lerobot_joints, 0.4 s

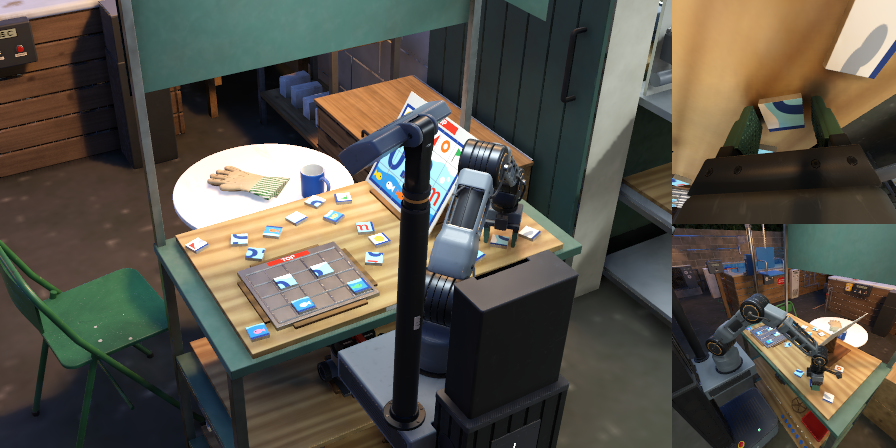R joints 54 41 91 0 49 -8, 362 -408 35, 0 1 -100, -71 -70 0, 62. Torso joints 493. Base. Camera -1122 898 1419, 72 -39 -57, -48 -88 -1
{"j1.pos": 53.5, "j2.pos": 41.0, "j3.pos": 90.6, "j4.pos": 0.1, "j5.pos": 48.7, "j6.pos": -8.0, "grip.pos": 66, "t1.pos": 492.7, "forward.pos": 0.0, "left.pos": 0.0, "turn_left.pos": 0.0}

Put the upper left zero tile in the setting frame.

{"j1.pos": 53.5, "j2.pos": 41.0, "j3.pos": 90.6, "j4.pos": 0.1, "j5.pos": 48.7, "j6.pos": -8.0, "grip.pos": 38, "t1.pos": 492.7, "forward.pos": 0.0, "left.pos": 0.0, "turn_left.pos": 0.0}
